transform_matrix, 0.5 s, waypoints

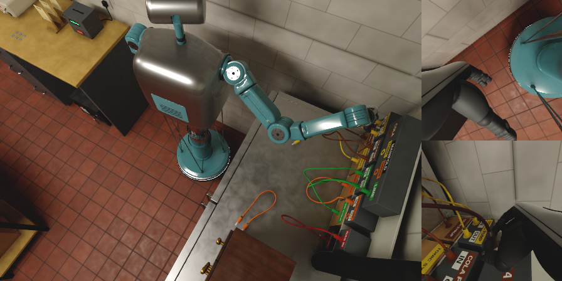R 65 -821 1339, -4 -61 -79, 100 -6 0, 3, tips 19 34 106, 18 58 109, 7 45 63. L 93 230 658, -75 -4 -66, -65 -16 75, 96, tips 15 12 123, 21 -106 124, 4 -106 125. Base. Camera -599 -467 2282, 33 21 -92, 43 -90 -5
right matrix: 0.053 0.998 -0.036 0.065 0.790 -0.064 -0.610 -0.821 -0.611 0.004 -0.792 1.339; gripper: 0.003; thumb: 0.019 0.034 0.106; index: 0.018 0.058 0.109; middle: 0.007 0.045 0.063
left matrix: 0.134 -0.646 -0.752 0.093 -0.987 -0.158 -0.040 0.230 -0.093 0.747 -0.658 0.658; gripper: 0.096; thumb: 0.015 0.012 0.123; index: 0.021 -0.106 0.124; middle: 0.004 -0.106 0.125
base: 0.000 0.000 0.000

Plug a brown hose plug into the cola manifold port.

right matrix: 0.055 0.998 -0.038 0.065 0.786 -0.067 -0.615 -0.842 -0.616 0.004 -0.788 1.334; gripper: 0.000; thumb: 0.019 0.048 0.098; index: 0.021 0.043 0.099; middle: 0.007 0.045 0.062
left matrix: 0.134 -0.646 -0.752 0.094 -0.987 -0.158 -0.040 0.230 -0.093 0.747 -0.658 0.658
base: 0.000 0.000 -0.001
